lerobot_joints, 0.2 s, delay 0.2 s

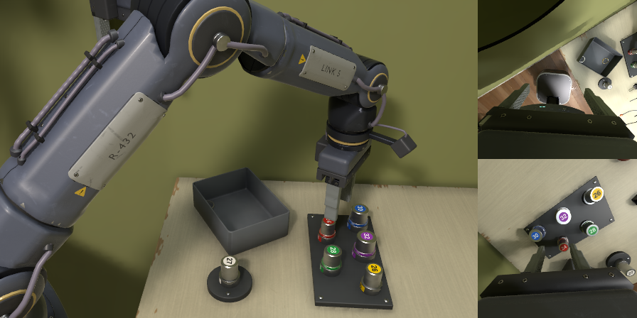R joints 6 42 -15 70 -11 63 72, 560 -365 83, 0 0 -100, -99 -11 0, 50. L joints -38 33 -1 72 -15 87 40, 445 -10 287, 0 0 -100, 0 -100 0, 110. Torso joints 470. Camera -46 -632 586, 66 52 -54, 62 -78 0
{"right_j1.pos": 5.6, "right_j2.pos": 42.2, "right_j3.pos": -14.5, "right_j4.pos": 70.4, "right_j5.pos": -10.9, "right_j6.pos": 63.1, "right_j7.pos": 72.4, "right_grip.pos": 45, "left_j1.pos": -38.2, "left_j2.pos": 33.1, "left_j3.pos": -0.7, "left_j4.pos": 72.4, "left_j5.pos": -15.4, "left_j6.pos": 87.1, "left_j7.pos": 40.1, "left_grip.pos": 100, "t1.pos": 469.9}

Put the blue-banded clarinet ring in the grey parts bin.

{"right_j1.pos": 8.6, "right_j2.pos": 50.9, "right_j3.pos": -13.7, "right_j4.pos": 53.3, "right_j5.pos": -9.2, "right_j6.pos": 70.9, "right_j7.pos": 69.7, "right_grip.pos": 45, "left_j1.pos": -38.2, "left_j2.pos": 33.0, "left_j3.pos": -0.7, "left_j4.pos": 72.5, "left_j5.pos": -15.4, "left_j6.pos": 87.1, "left_j7.pos": 40.2, "left_grip.pos": 100, "t1.pos": 469.9}
